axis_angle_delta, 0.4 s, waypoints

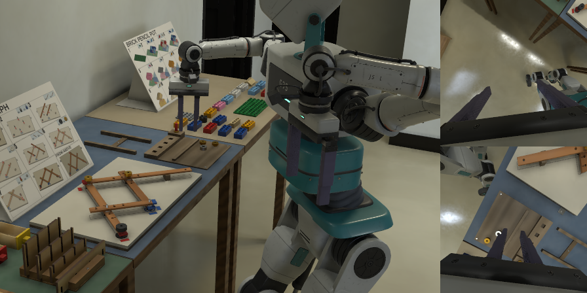R 239 -503 101, 1 0 -100, 94 -35 1, 36. L 282 403 321, 0 0 -100, 0 -100 0, 128. Base. Camera 924 1537 942, -34 -86 -39, -94 35 4

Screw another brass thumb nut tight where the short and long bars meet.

right position: -5.5 -4.4 -0.4; rotation: 0.00 0.01 1.00 39.9
left position: 0.0 0.0 0.0
